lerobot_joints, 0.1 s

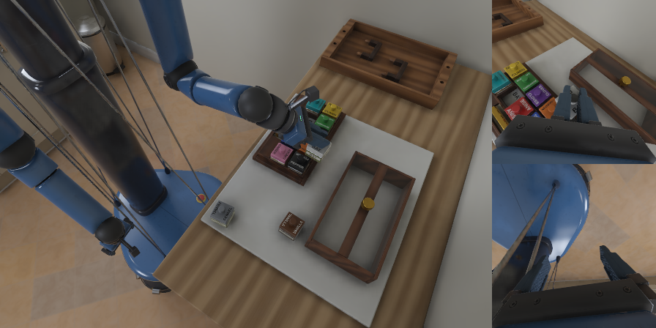R joints 0 -28 69 0 -59 172, 59 -216 539, -30 0 -95, 14 -99 -4, 94. L joints -11 -6 122 -37 -80 -135, 513 263 956, 61 48 -63, 62 -78 1, 17. Torso joints 689. Base. Camera 617 -212 1568, -31 42 -85, 82 58 -1
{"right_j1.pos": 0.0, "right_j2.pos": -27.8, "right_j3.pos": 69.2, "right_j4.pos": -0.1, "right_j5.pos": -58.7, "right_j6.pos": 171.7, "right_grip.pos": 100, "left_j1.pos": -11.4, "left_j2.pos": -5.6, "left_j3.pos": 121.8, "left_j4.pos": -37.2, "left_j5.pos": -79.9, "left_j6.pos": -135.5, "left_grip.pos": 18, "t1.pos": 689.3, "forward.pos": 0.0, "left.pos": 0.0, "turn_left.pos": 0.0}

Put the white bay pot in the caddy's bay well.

{"right_j1.pos": 0.2, "right_j2.pos": -27.8, "right_j3.pos": 69.1, "right_j4.pos": -0.2, "right_j5.pos": -58.7, "right_j6.pos": 171.6, "right_grip.pos": 100, "left_j1.pos": -4.9, "left_j2.pos": -10.4, "left_j3.pos": 126.1, "left_j4.pos": -34.9, "left_j5.pos": -77.4, "left_j6.pos": -138.2, "left_grip.pos": 0, "t1.pos": 689.3, "forward.pos": -0.1, "left.pos": 0.0, "turn_left.pos": 0.0}
